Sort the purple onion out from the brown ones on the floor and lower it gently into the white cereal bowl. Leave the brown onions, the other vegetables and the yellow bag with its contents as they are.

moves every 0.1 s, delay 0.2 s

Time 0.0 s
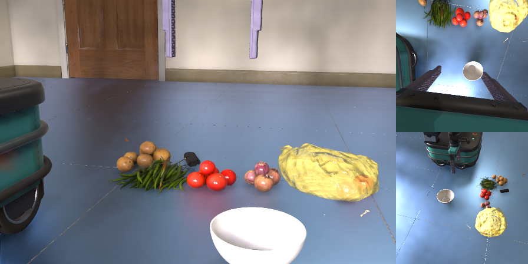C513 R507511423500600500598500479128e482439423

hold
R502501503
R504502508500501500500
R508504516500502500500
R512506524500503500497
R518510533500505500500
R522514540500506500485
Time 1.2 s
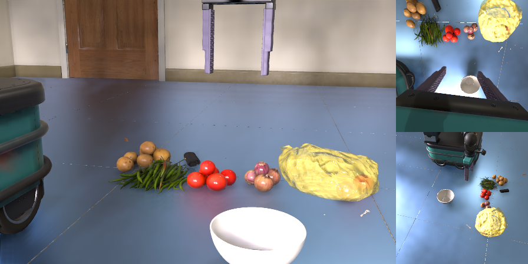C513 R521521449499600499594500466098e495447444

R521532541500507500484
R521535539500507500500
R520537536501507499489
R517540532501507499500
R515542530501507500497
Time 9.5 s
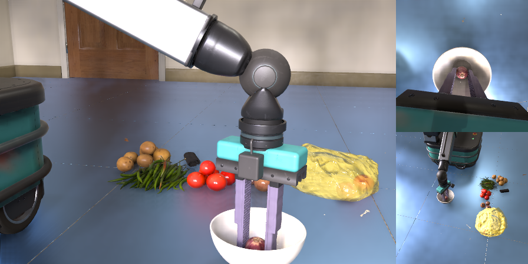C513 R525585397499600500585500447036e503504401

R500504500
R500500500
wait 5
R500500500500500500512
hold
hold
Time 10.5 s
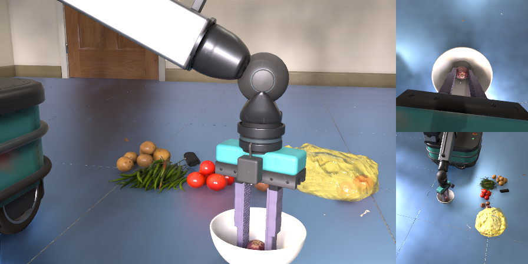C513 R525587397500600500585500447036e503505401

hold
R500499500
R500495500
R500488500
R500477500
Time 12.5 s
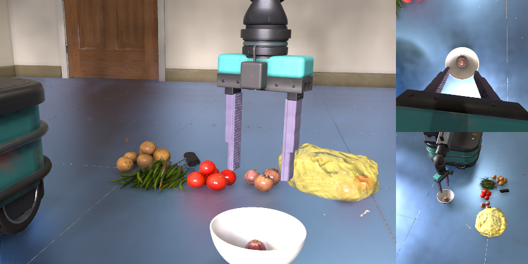C513 R525553397500600500585500447076e502475401

hold
hold
hold
hold
hold
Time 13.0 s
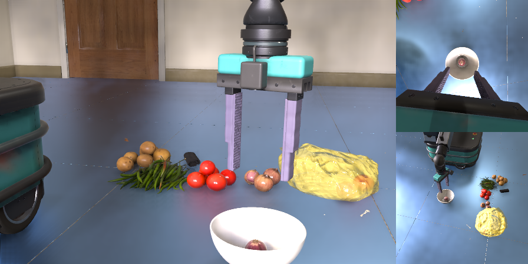C513 R525553397500600500585500447076e502475401

done
